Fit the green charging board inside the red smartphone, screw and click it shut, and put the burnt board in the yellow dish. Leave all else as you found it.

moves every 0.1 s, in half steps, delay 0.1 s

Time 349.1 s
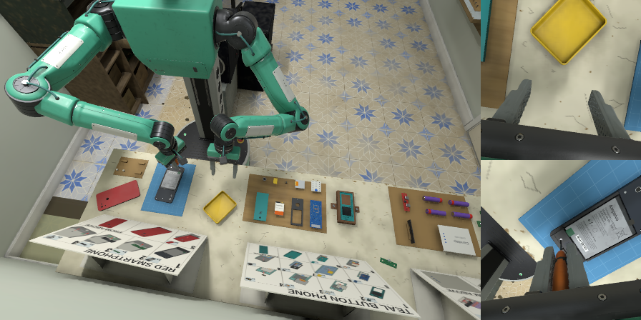C561 R430719364499600500461500408014e346628375 L479710349494594466401500516071e552703410

R496534501500378500500e508506497
R496534501500378500500e508512497
R494534500500380500500e508512497
R494534500499380499500e501512499
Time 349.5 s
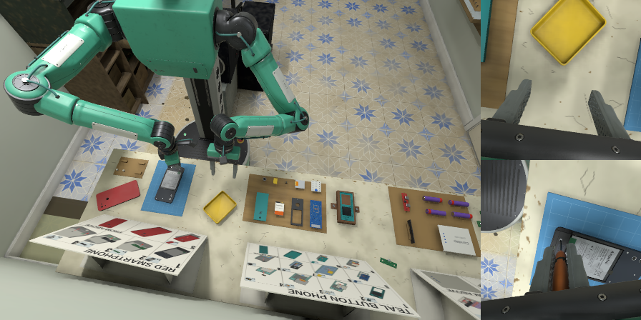C561 R430719364499600500537500407014e347626374 L479710349494594466401500516071e552703410

R494534500499378499500e501514499
R494534500500378500500e506516497
R494534500500378500500e506514497
R494534500499378499500e508512497
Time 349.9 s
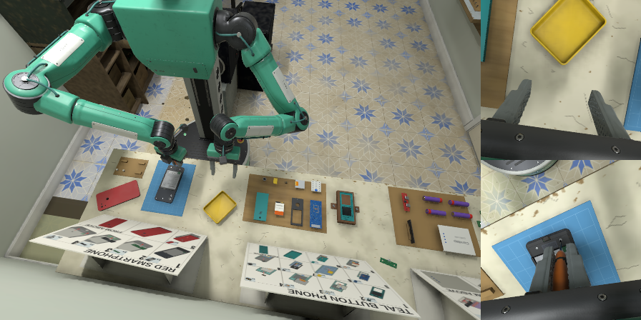C561 R430719364499600500598501481015e348624374 L479710349494594466401500516071e552703410

R496534501500380497500e501514499
R496534501501378499500e501516499
R496534501500378500500e506518497
R496532501499386499500e506514497
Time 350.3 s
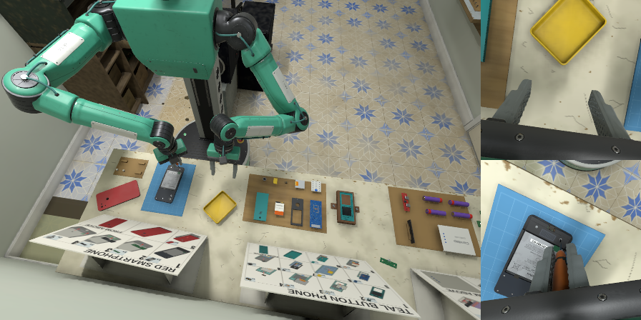C561 R429719364499600500577501564014e348623374 L479710348494594466401500516071e552704409

R496514501499428499500
R497498503500480500500
R499490501500544500500
R500488503500594500500
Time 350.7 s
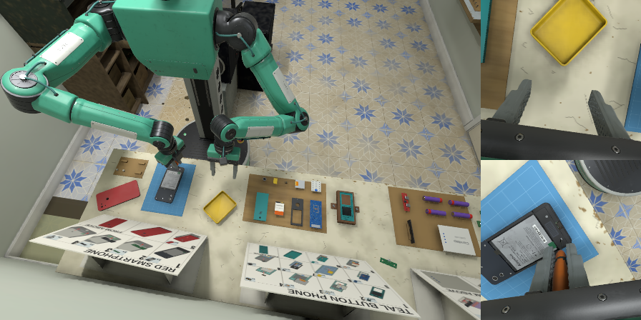C561 R429719364499600500558501581014e348622374 L479710348494594466401500515071e552703410

R499490504500616500500e499492501
R499496504500620500500
R499498501500620500500
R500500500500620500500
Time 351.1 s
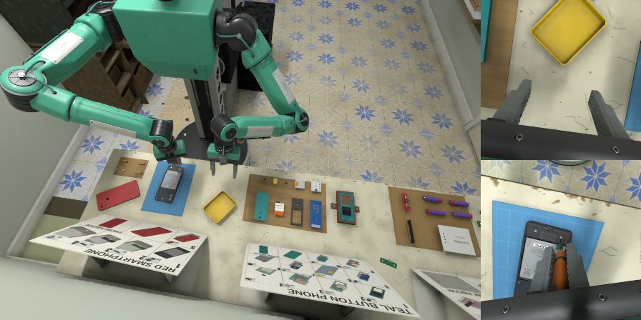C561 R429718364500600500599500511014e348621375 L480710348494594466401500515071e552704409

R500500500499620501500
R499500501499622501500e504500499
R499500501500622500500
R499500501500620500500
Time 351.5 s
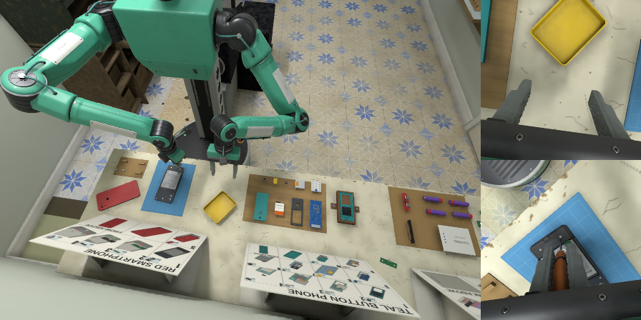C561 R429718364499600500571500430014e348621375 L479710348494594466401500516071e552704409

R497500503500620500500e500500500
R497498503499620501500
R499498501499620501500
R499500501499622501500
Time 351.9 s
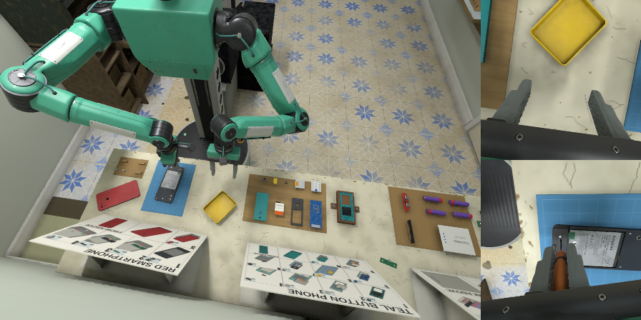C561 R429718364499600500491500400014e348621375 L479710348494594466401500516071e552703410

R496500501500622500500e503500500
R497500503500620500500
R497498503499620501500
R497498503499620501500
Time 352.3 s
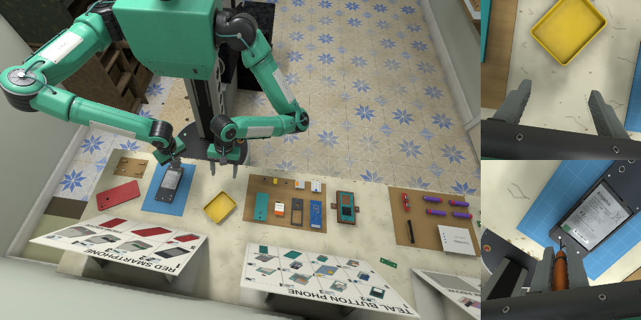C561 R429718364500600500417500445014e348621375 L479710348494594466401500516071e552704410

R499498501499622501500
R497500503500622500500e503498500
R499500504500620500500
R499498504499620501500
